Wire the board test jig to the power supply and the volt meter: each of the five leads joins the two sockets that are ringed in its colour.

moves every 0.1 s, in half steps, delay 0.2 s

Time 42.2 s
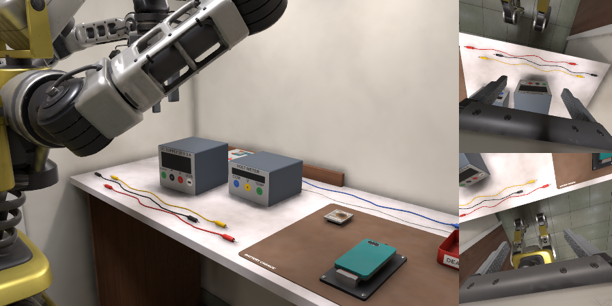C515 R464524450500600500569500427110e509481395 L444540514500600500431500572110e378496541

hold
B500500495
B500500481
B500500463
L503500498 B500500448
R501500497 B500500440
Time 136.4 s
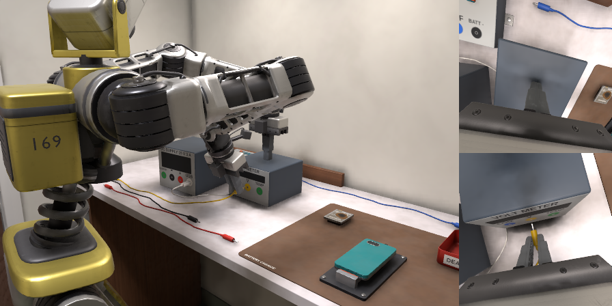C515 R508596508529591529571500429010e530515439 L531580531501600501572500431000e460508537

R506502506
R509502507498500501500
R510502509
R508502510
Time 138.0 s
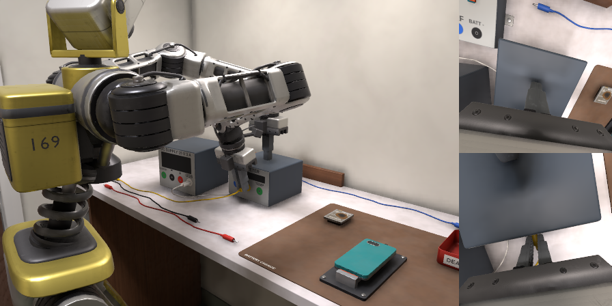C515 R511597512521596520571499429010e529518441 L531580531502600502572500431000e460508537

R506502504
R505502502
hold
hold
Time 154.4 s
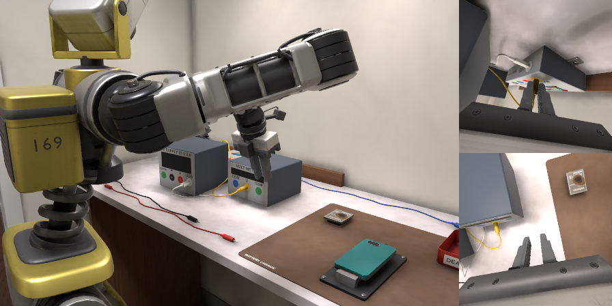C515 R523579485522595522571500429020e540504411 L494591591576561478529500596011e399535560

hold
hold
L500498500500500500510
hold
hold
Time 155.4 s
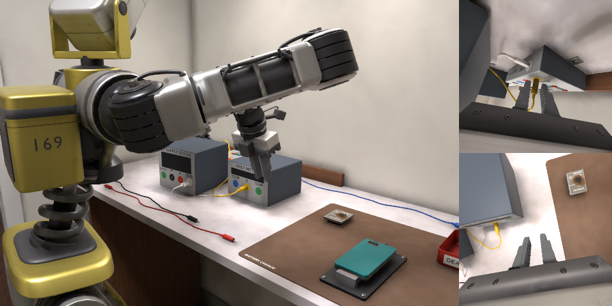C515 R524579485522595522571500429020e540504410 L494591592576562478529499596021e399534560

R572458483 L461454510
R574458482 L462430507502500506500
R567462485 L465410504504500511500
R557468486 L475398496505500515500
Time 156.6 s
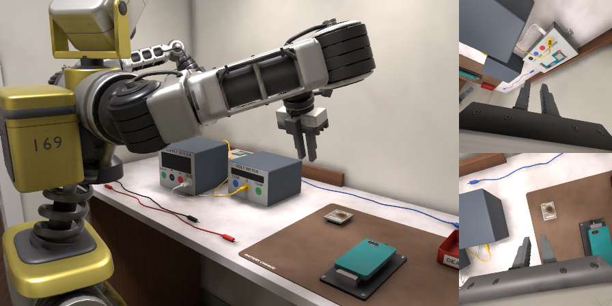C515 R549564479522595522571500429020e541502395 L489544583555582484529499596021e396516560

L570510422507500519500
L563520431503500516500
L553528441502500512500
L539532454503500508500
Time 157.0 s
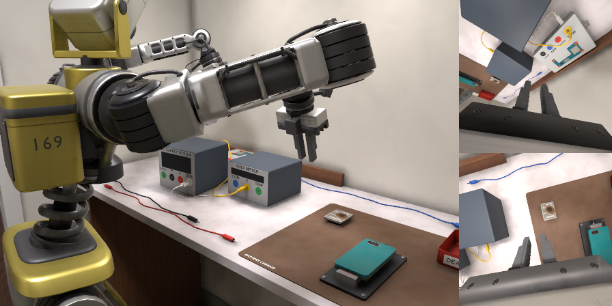C515 R549564479522595522571500429020e541501395 L504543566541591489529499596021e413509560

L529528467502500506500
L515516482
L505506496
hold
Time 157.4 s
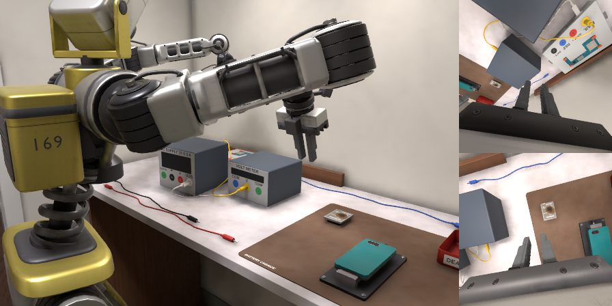C515 R549564479522595522571500429020e541502395 L513549555534594491529499596021e424508558

L500500500
B500500501
B500500508
B502500520
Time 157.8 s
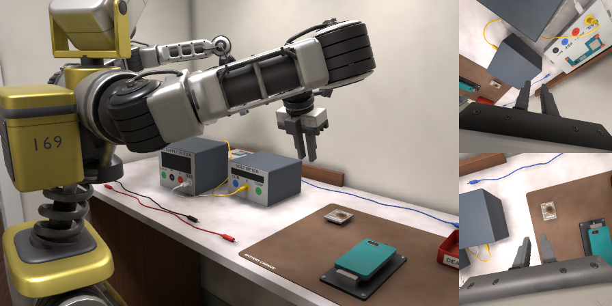C515 R549564479522595522571500429020e541502395 L514550555534594490529499596021e424508558

L499500503 B503500535
R499500503 B504500548
R499500502 L497500503 B505500558
L496500501 B506500566
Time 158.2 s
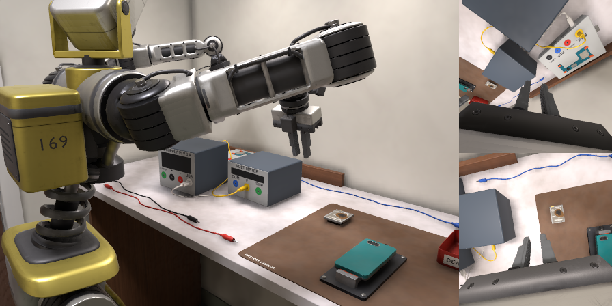C515 R546564488520595524576500435020e544502402 L505550562534594493521499598021e418508558

R500500502 B506501570
B506501572
B506500570
B505500565
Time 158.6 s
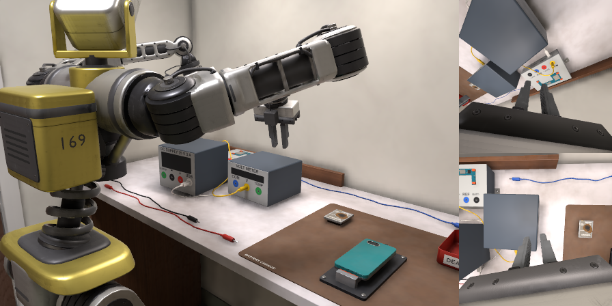C515 R535564513515595527588500452020e550502427 L479550576535594500501499600021e395508555

B505500557
B504500547
B503500535
R502500498 L502500498 B502500521
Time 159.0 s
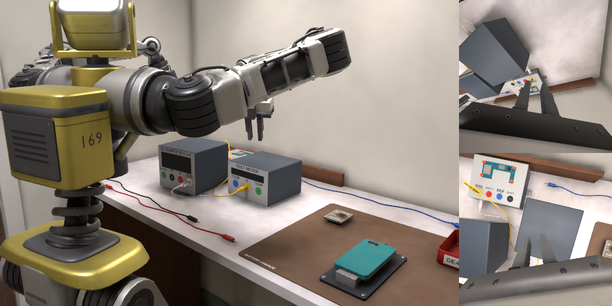C515 R519564533510595530595500469020e551501453 L453550585535594507482500598021e374508548

hold
R502500498 L504500499
hold
hold
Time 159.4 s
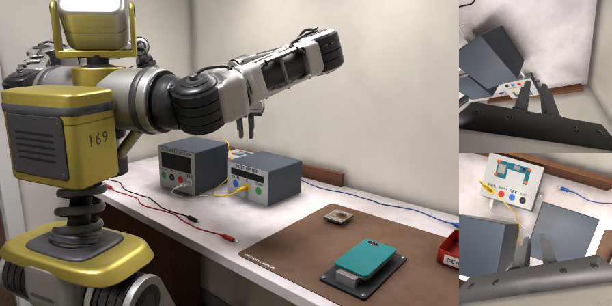C515 R515564538508595530597500475020e550502462 L446550586534594509477500597021e366508544

hold
L500500500 E496500
E477502
E447506
E413511
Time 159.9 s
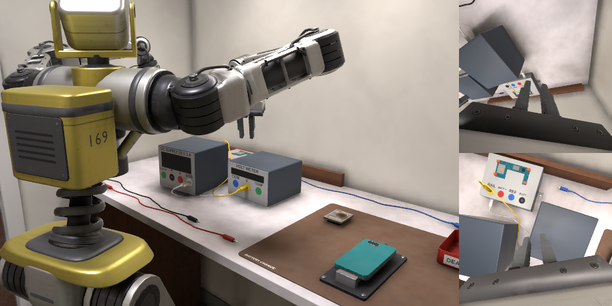C515 R515564538508595530597500474020e550502462 L446550586534594509477500597021e367508544

E387514
E374516
E378515
E397513
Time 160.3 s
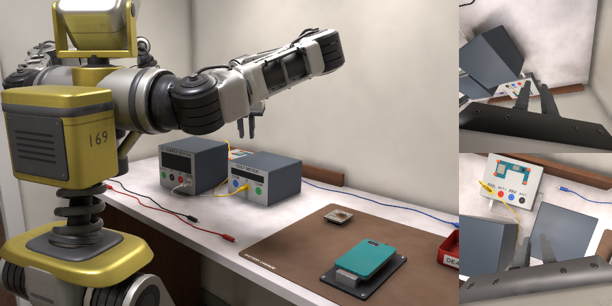C515 R515564538508595530597500474020e550502462 L446550586534594509477500597021e367508544

E430509
hold
hold
hold
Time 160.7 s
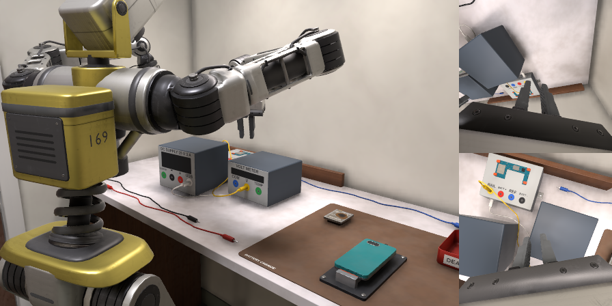C515 R515564538508595530597500474020e550502462 L446550586534594509477499597021e367508544

hold
hold
hold
R504498502501502502500
R518482511502514506500
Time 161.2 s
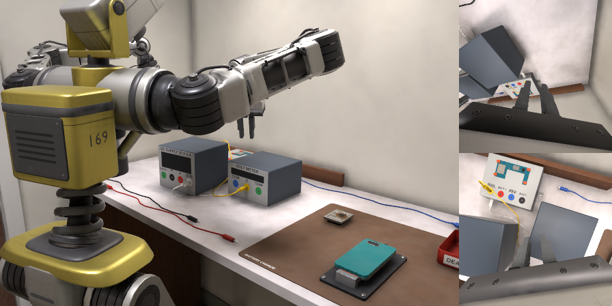C515 R515564538508595530597500474020e550502462 L446550586534594509477500597021e367508544

R536468520505528514500
R551468531507542522500
R565474539506552528500
R570484542506558531500
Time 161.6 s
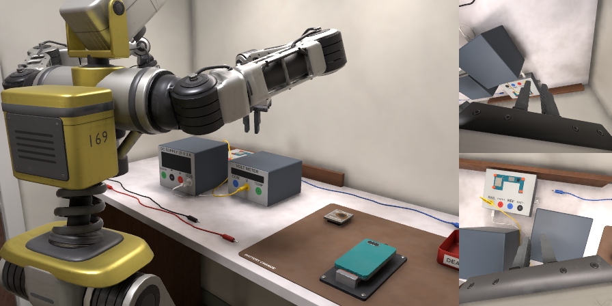C515 R520560541506595532592508461020e551501461 L446550586534594509477500597021e367508544

R569494541507562532500
R565500539507562532500
R562506538505562534500
R557520535502560536500
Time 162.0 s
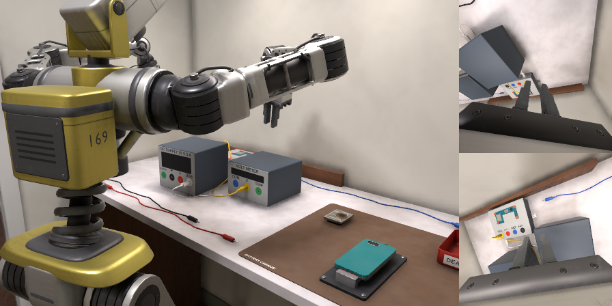C515 R536557550498593536561529426020e552505460 L446550586534594509477499597021e367508544

R553532533502560536500e497524515
R545544529502560536500e497524515
R535554523501558537500e498534514
R528564517496558538500
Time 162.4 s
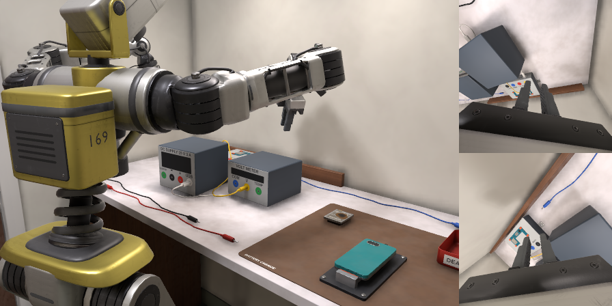C515 R548562558490591540511541409020e552510463 L446550586534594509477499597021e367508544

R521570514496558538500
R515576513495556536500
R514578512495552536500
R512574509496544531500
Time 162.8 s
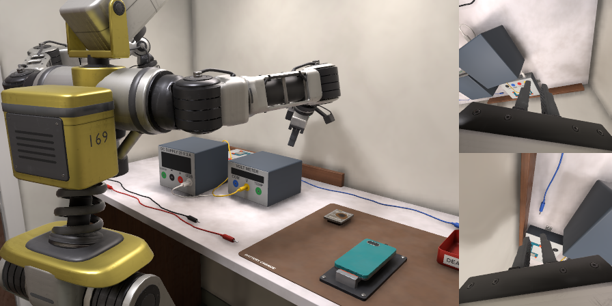C515 R553577562482588544460534415020e551518466 L446550586534594509477499597021e367508544

R509568506495534524500
R505554504497522515500
R504540502498510507500
R501522502500502503500
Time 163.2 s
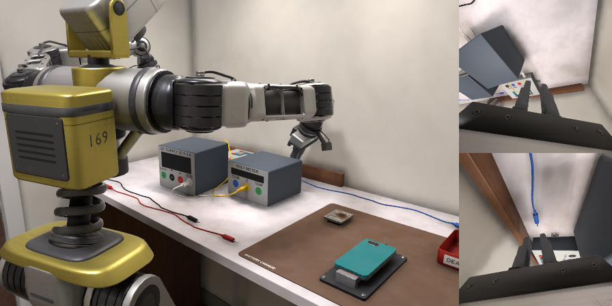C515 R556592563477586546430519431020e549529470 L446550586534594509477499597021e367508544

hold
hold
hold
hold
hold
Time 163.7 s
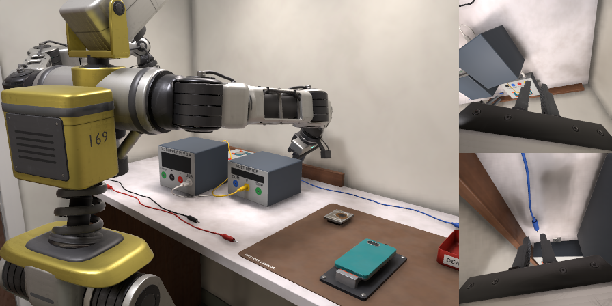C515 R556596564477585547428517433020e547533471 L446550586534594509477500597021e367508544

hold
R500516500
R500530500
R500536500
R500532500
R500528500
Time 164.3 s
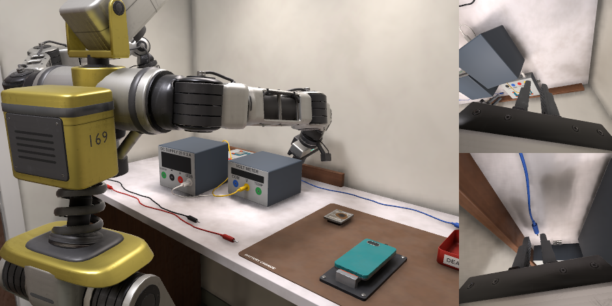C515 R556600563477585547428517433020e546534472 L446550586534594509477500597021e367508544

R500520500
R500510500
hold
hold
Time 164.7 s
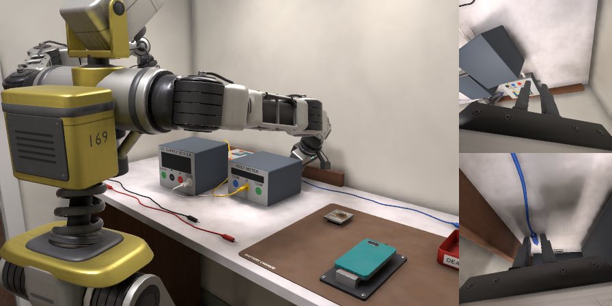C515 R556605563476585547428517433020e544538473 L446550586534594509477499597021e367508544

R500506500499502498480
hold
hold
hold
